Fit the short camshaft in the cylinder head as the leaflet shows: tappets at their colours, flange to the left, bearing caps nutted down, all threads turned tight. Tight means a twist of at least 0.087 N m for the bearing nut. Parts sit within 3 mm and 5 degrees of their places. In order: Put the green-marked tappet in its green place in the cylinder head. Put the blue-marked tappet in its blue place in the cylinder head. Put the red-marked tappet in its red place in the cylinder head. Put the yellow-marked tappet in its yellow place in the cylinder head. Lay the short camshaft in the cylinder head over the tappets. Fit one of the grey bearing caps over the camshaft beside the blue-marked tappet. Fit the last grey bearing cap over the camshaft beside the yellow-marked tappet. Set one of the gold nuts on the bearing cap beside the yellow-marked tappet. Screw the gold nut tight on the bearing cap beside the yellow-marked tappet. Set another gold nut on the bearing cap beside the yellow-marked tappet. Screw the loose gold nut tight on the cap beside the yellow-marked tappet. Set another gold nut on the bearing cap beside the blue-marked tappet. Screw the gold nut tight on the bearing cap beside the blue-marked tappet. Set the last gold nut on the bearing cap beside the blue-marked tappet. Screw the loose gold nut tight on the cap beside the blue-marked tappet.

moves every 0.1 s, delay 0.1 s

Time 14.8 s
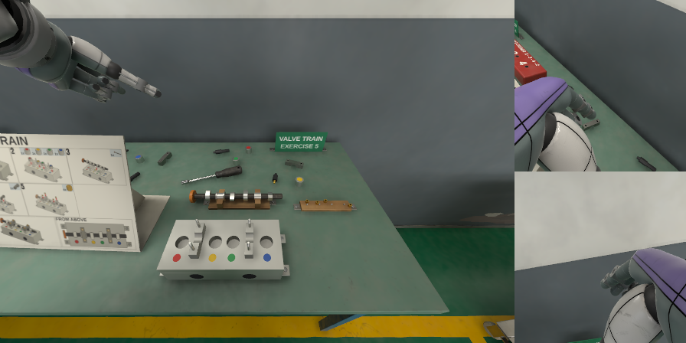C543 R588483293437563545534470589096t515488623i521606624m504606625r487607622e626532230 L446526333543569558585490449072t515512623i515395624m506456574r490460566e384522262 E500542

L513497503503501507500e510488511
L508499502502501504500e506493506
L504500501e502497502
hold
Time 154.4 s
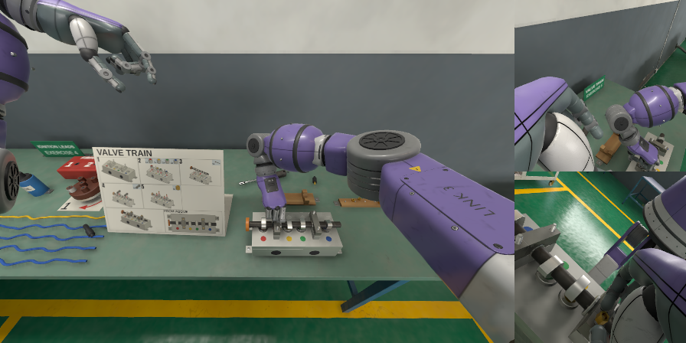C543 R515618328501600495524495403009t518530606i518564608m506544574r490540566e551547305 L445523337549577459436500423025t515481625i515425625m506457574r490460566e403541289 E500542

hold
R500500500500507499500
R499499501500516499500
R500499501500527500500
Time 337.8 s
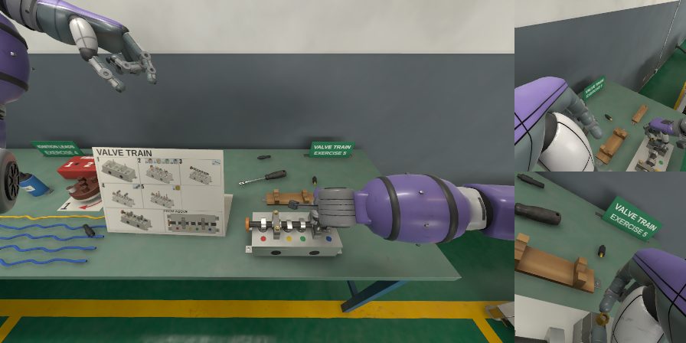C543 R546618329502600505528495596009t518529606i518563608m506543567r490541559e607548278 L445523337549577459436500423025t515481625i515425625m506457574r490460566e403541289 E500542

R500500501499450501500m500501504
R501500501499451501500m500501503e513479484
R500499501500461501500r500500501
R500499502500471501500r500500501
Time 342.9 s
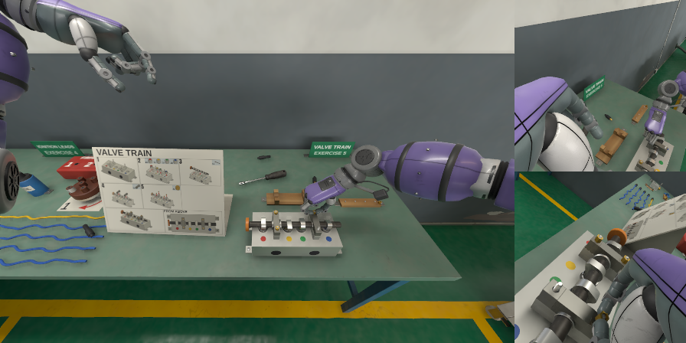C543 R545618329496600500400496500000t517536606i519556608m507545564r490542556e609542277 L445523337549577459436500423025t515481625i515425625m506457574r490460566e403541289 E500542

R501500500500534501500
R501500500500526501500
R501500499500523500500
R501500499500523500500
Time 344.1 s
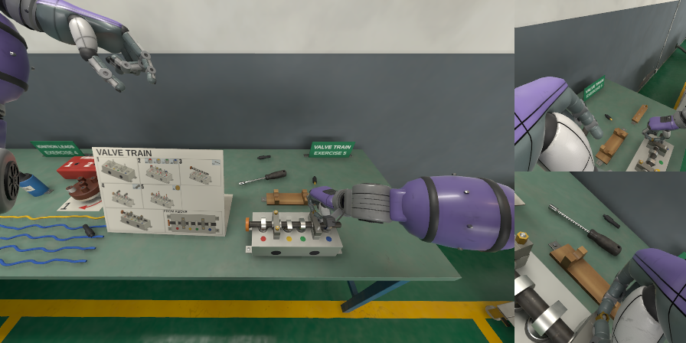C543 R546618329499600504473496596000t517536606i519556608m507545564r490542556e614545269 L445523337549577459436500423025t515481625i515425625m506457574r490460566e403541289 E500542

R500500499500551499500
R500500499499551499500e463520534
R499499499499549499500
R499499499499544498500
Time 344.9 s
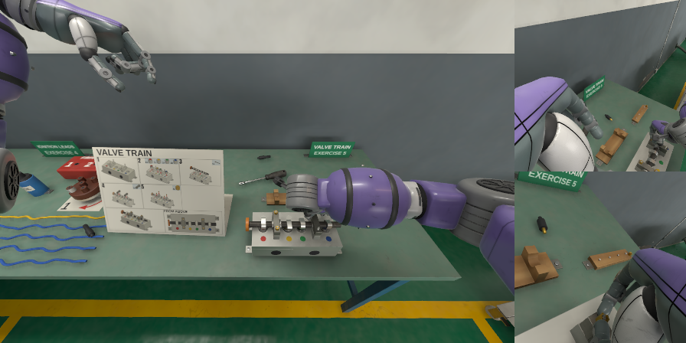C543 R546618328504600503586495552000t517536606i519555608m507545564r490542556e592558288 L445523337549577459436500423025t515481625i515425625m506457574r490460566e403541289 E500542

R500499500
hold
Rt502505498i501495498
R500499500500498500500t500501500i500499500
R500499500500493500500t500499500i500501500
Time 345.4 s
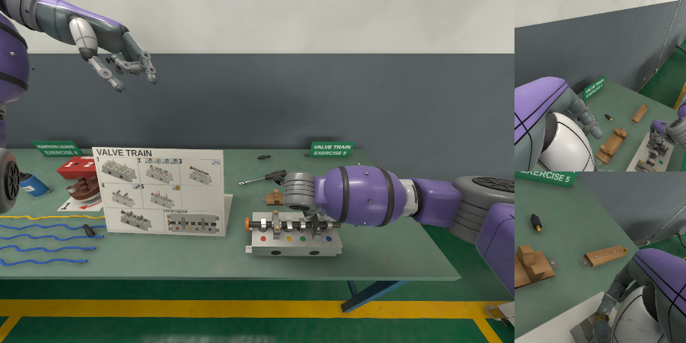C543 R546618328504600502587495550000t517536606i519555608m507545564r490542556e591558289 L445523337549577459436500423025t515481625i515425625m506457574r490460566e403541289 E500542

R500500500500485500500t500498499i500501499
R500500500500476500500t500498499i500502499
R500500501500465500500t500497500i500502499e526484485
R501500501500457500500t500495501i499507499m500499504r500499503
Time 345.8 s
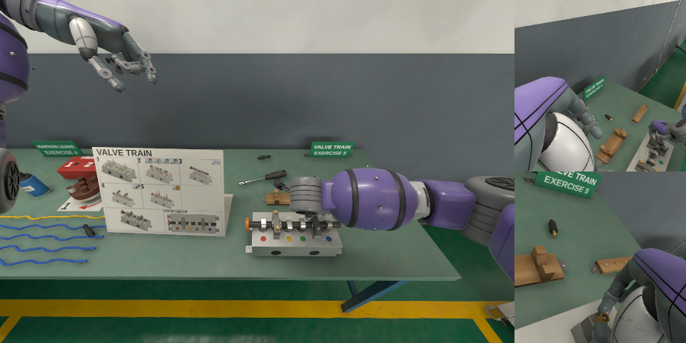C543 R546618328504600503575495566003t517533606i518558608m507545564r490542556e595556286 L445523337549577459436500423025t515481625i515425625m506457574r490460566e403541289 E500542

R501500501500452500500t500497501m500500506r500499505
R501500500500451501500i499504500m500500506r500499505e535481467
R500500501500450501500t501500500m500500506r500499506
R500499501500450501500m500499505r500499505
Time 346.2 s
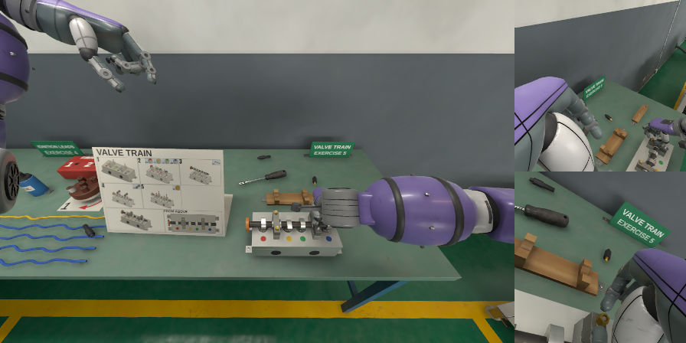C543 R546618329502600504521495598010t517530607i518564607m507544569r490541560e608548276 L445523337549577459436500423025t515481625i515425625m506457574r490460566e403541289 E500542

R500500501499448501500e518479477
R500500501500454501500r500500502
R500499502500464501500
R500500501500471501500
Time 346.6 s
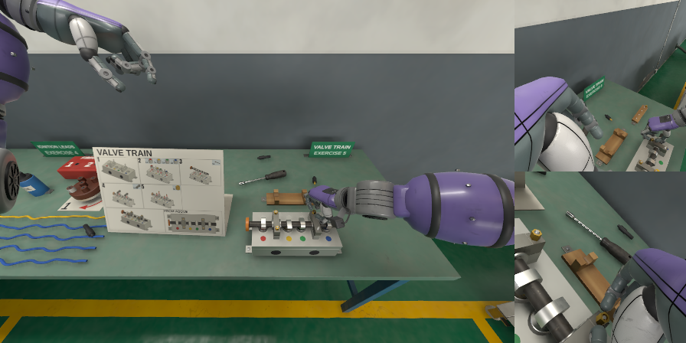C543 R546618329499600504454496589009t518530606i518564607m507543574r490540565e615541268 L445523337549577459436500423025t515481625i515425625m506457574r490460566e403541289 E500542

R500499501500474501500e494476512
R500500501500476500500
R501499502500479500500e494490509
R500499502500480500500
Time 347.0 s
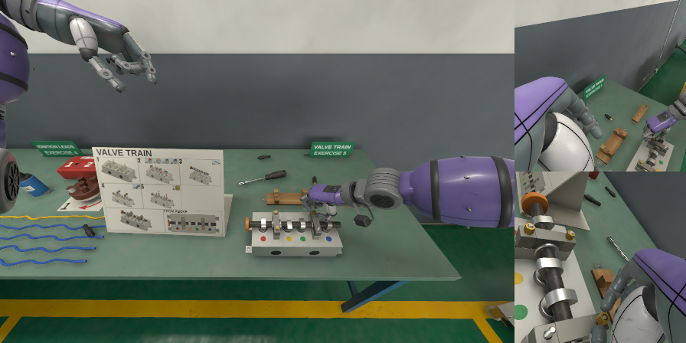C543 R546618329497600503426496568009t518530606i518564607m507543574r490540566e613532271 L445523337549577459436500423025t515481625i515425625m506457574r490460566e403541289 E500542

R499501499500479500500e501521498
R498501499500479500500
R499500499500473500500e497523503
R499499500500462500500
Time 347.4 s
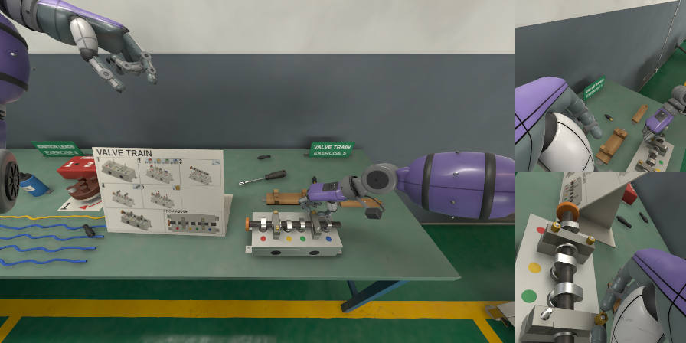C543 R545618329496600502409496541009t518530606i518564607m507543574r490540566e613537272 L445523337549577459436500423025t515481625i515425625m506457574r490460566e403541289 E500542

R499500500500452501500
R498499501500449501500e471512532
R498500500500449500500
R498500499500449499500
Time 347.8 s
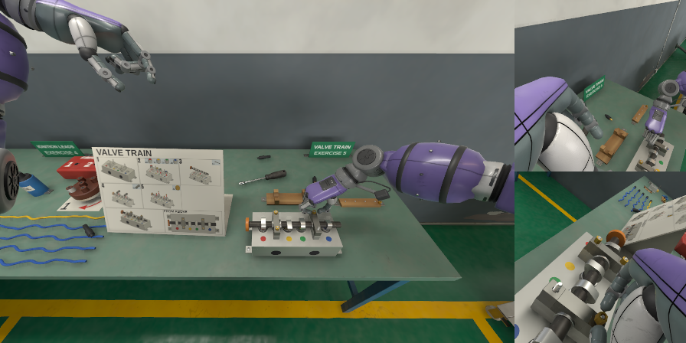C543 R545618329495600499402495482009t518530606i518564607m507543574r490540566e606544279 L445523337548577459436500423025t515481625i515425625m506457574r490460566e403541289 E500542

R499501499500449499500e459503533
R499501499500449499500
R500500499500450499500e459496527
R500501499500453499500
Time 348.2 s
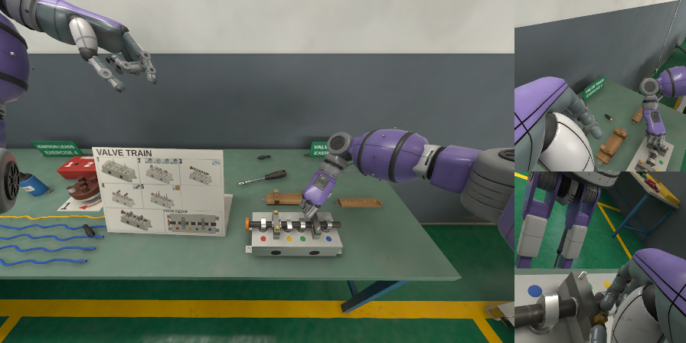C543 R545618329496600497431495428009t518530606i518564607m507543574r490540566e591546292 L445523337548577459436500423025t515481625i515425625m506457574r490460566e403541289 E500542

R501500500501458499500e470494516
R501501500501468499500
R501501500501479499500
R501501500500490499500
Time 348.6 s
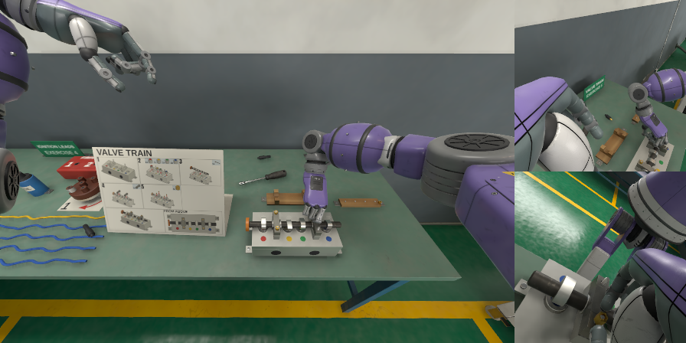C543 R545618328498600495491495401009t518530606i518564607m507543574r490540566e579545299 L445523337549577459436500423025t515481625i515425625m506457574r490460566e403541289 E500542

R500500500500497499500
hold
hold
Rt500505500i501495500
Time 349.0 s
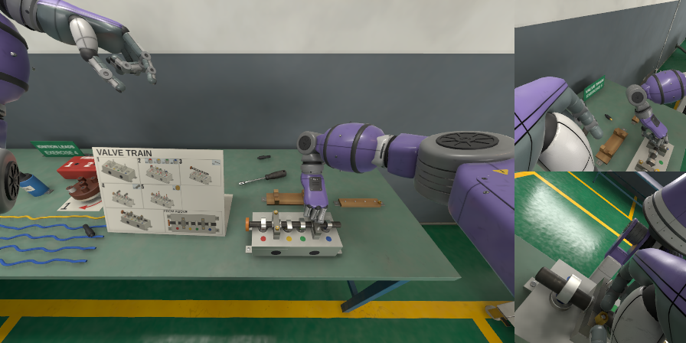C543 R545618328500600495499495400009t518530606i518564607m507543574r490540566e577545300 L445523337549577459436500423025t515481625i515425625m506457574r490460566e403541289 E500542

hold
hold
Rt500502500i500495500
hold
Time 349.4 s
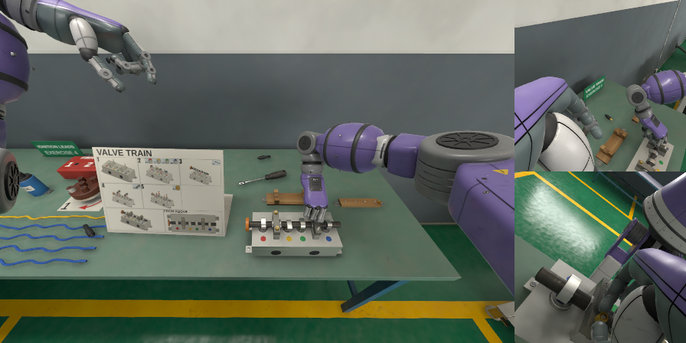C543 R545618328500600495499495400002t518534606i519559607m507543574r490540566e577545300 L445523337549577459436500423025t515481625i515425625m506457574r490460566e403541289 E500542

Ri500495500
Rt500499499i500499499
Rt501503497i501496497m500500498r500500498
Rt501507496i502493495m500500497r500500497
R500500501t501508496m500500497
R500500501500505500500t501508497i502491496m500500497r500500497
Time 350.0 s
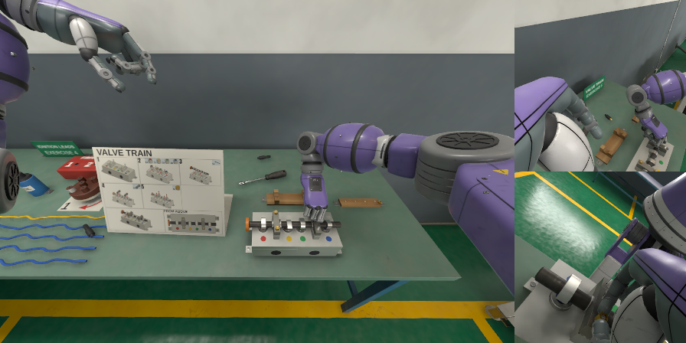C543 R545618328500600495499495400000t518535605i519556607m507543572r490540564e577545300 L445523337549577459436500423025t515481625i515425625m506457574r490460566e403541289 E500542

R500500501500514500500i501491496m500500497r500500497
R501500501500525500500m500500497e514500494
R501500501500536500500m500500497r500500497
R501500502500544500500m500500497
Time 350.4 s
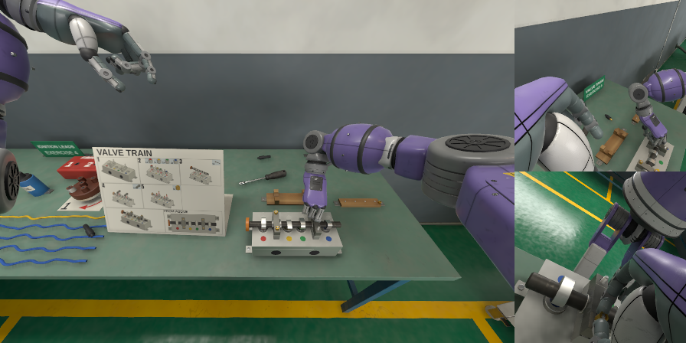C543 R545618328499600495481495402000t518536605i520556607m507543568r490540561e580545298 L445523337549577459436500423025t515481625i515425625m506457574r490460566e403541289 E500542

R501500502500549500500e538500478
R501500501500551500500m500500497r500501498
R501500501500551500500e541495470
R502500501500551501500
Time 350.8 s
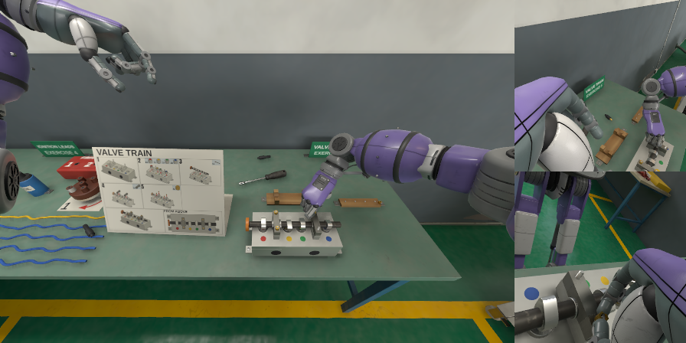C543 R545618329497600497420496440000t518536605i519556608m507543565r490541558e594545290 L445523337549577459436500423025t515481625i515425625m506457574r490460566e403541289 E500542

R502500501501552501500m500501499r500501499
R502500500501551501500e532489467
R502500500500549500500
R502500500500544500500m500501499r500501499
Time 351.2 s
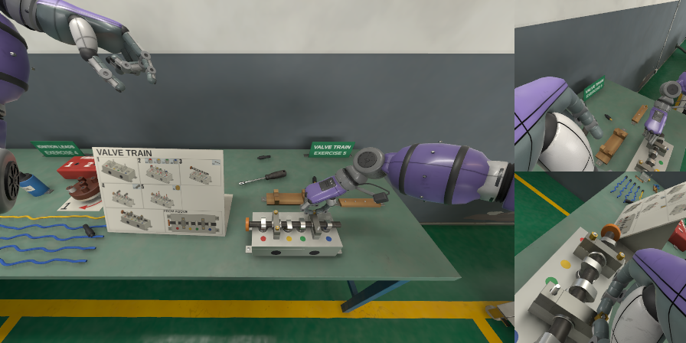C543 R545618329496600501400496507000t518536606i519556608m507544563r490542557e608542277 L445523337549577459436500423025t515481625i515425625m506457574r490460566e403541289 E500542

R501500500500536501500
R501500500501528501500
R501500499501523501500
R500500499500523500500
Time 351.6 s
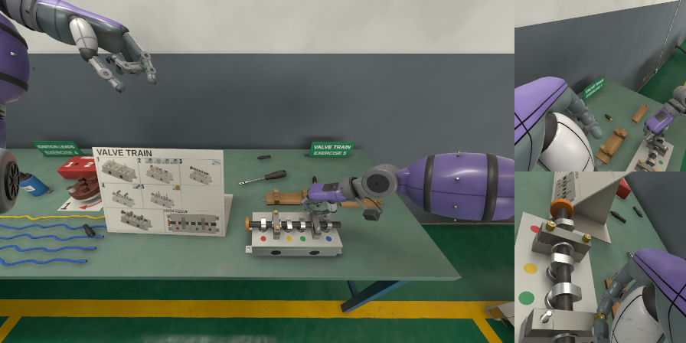C543 R546618329497600503415496552000t518536606i519556608m507545562r490543556e613536271 L445523337549577459436500423025t515481625i515425625m506457574r490460566e403541289 E500542

R500500499499524500500
R500500499500526500500
R500500499500527500500
R501500499500530500500
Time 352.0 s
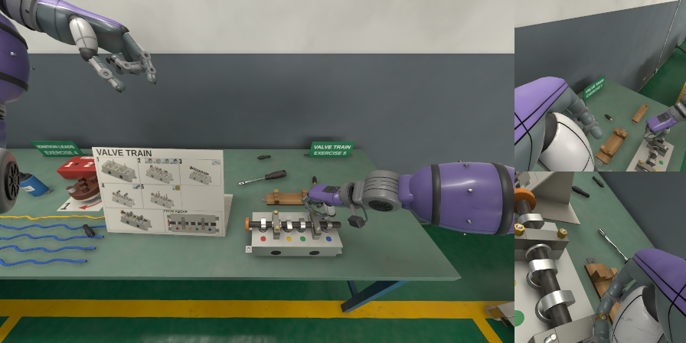C543 R546618329498600503437496578000t517536606i519555608m507545562r490543556e615536268 L445523337549577459436500423025t515481625i515425625m506457574r490460566e403541289 E500542

R501500499500538500500
R501500499501546500500e490520511
R500500499501550500500
R500500499501552499500
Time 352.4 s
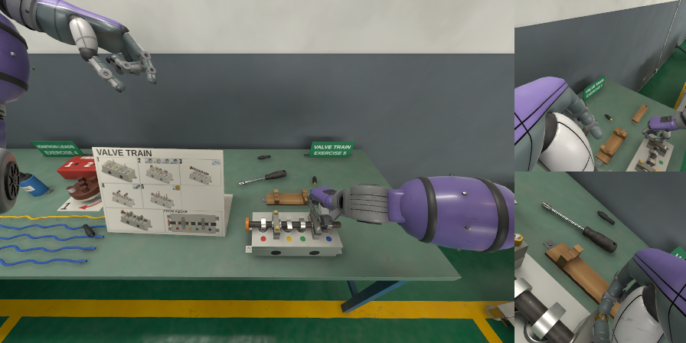C543 R546618329499600504487496599000t517536606i519555608m507545562r490543556e614544268 L445523337549577459436500423025t515481625i515425625m506457574r490460566e403541289 E500542

R500500499500552499500e467519534
R499500499500551499500
R499500499500549499500
R499500499499544499500e465518525
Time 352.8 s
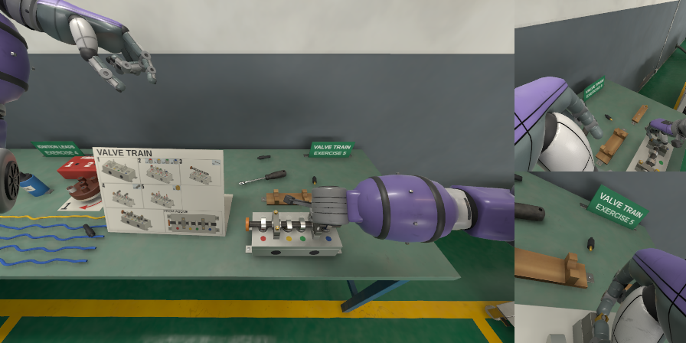C543 R546618329501600505548495587000t517535606i519555608m507545562r490543556e603552281 L445523337548577459436500423025t515481625i515425625m506457574r490460566e403541289 E500542

R499499499499537499500
R499499499499526499500e479505514
R499499500499514499500
hold
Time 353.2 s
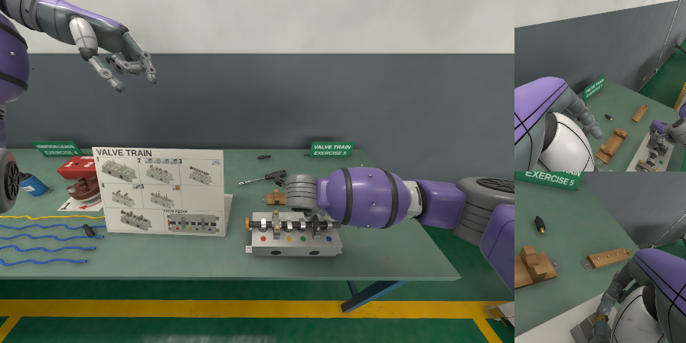C543 R546618328504600503586495550000t517535606i519555608m507545562r490543556e592558288 L445523337548577459436500423025t515481625i515425625m506457574r490460566e403541289 E500542

hold
R499500500499498500500t502505498i501495496
R500500500499495500500t500501499i500499499
R500499500500488500500t500499500i500501500
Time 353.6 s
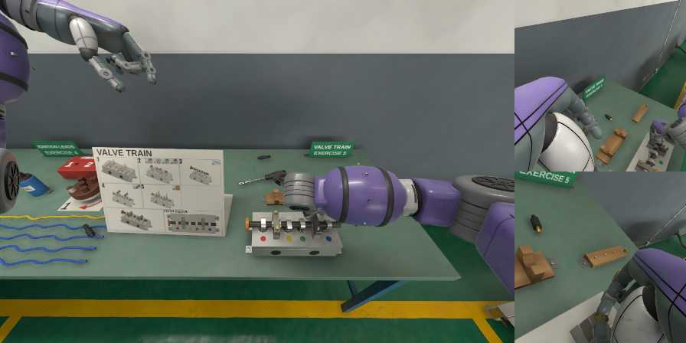C543 R546618328504600503586495550000t517535606i519555608m507545562r490543556e591557289 L445523337549577459436500423025t515481625i515425625m506457574r490460566e403541289 E500542

R500499501500480500500t500498500i500501500
R500499501499469500500t500498500i500502500e522485488
R501500501499460500500t500497501i500502500
R501500500500454500500t500494501i499507500m500499503r500499502
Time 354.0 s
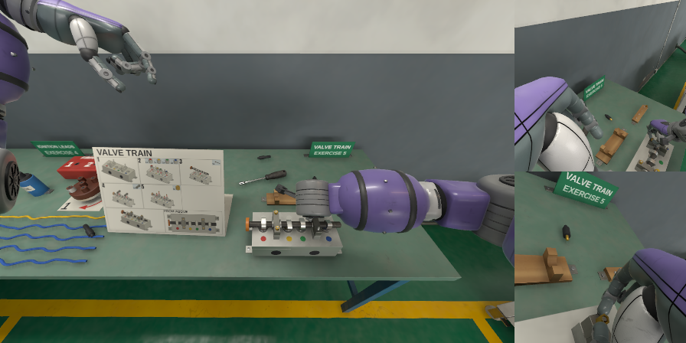C543 R546618329503600503565495576003t517533606i519558608m507545562r490543556e597554286 L445523337549577459436500423025t515481625i515425625m506457574r490460566e403541289 E500542

R501500500500450500500m500499506r500498506e536481468
R501500500500449501500t501498500r500498508
R500500501500450501500t500501500m500500506r500498506
R500501501500450501500m500500506r500499504e521481475
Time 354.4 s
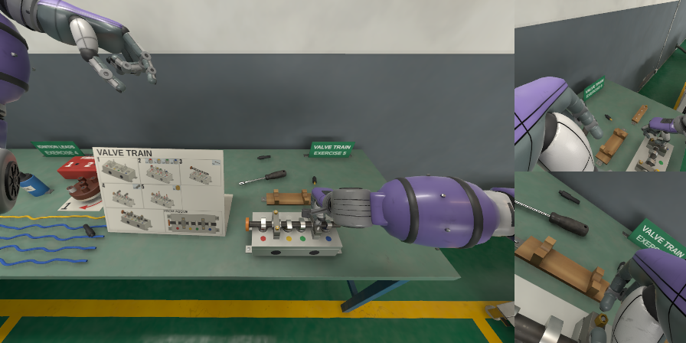C543 R546618329501600505502495600011t517528607i518564608m507544568r490541562e610547274 L445523337549577459436500423025t515481625i515425625m506457574r490460566e403541289 E500542

R500501501499451501500t500501500
R500500501500459501500m500500503r500500502
R500499502500469501500
R500500501500475501500
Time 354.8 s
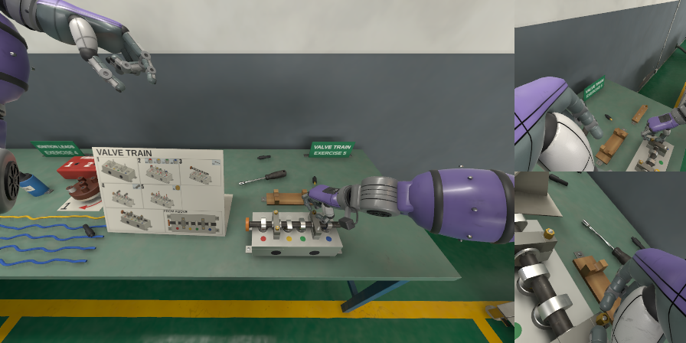C543 R546618329498600504447496585009t517530607i518564608m507544573r490540565e616539267 L445523337549577459436500423025t515481625i515425625m506457574r490460566e403541289 E500542

R500500501499476501500e491474515
R500500501500477500500
R501499503501480499500e495496507
R499500501500480500500
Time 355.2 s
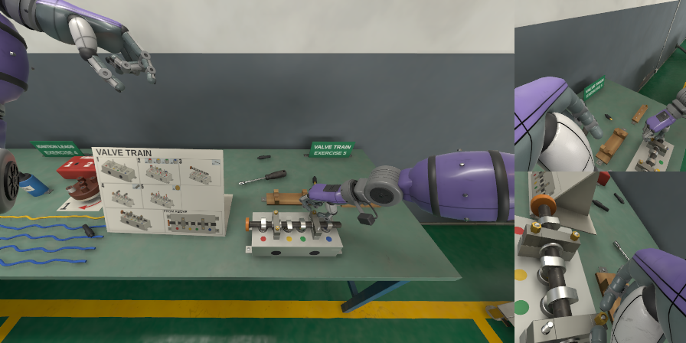C543 R546618329497600503419496559009t517530607i518564608m507544574r490540566e613530272 L445523337549577459436500423025t515481625i515425625m506457574r490460566e403541289 E500542

R499500498499480500500e502523496
R499500499500479500500
R500500500500471500500
R499501500500459500500
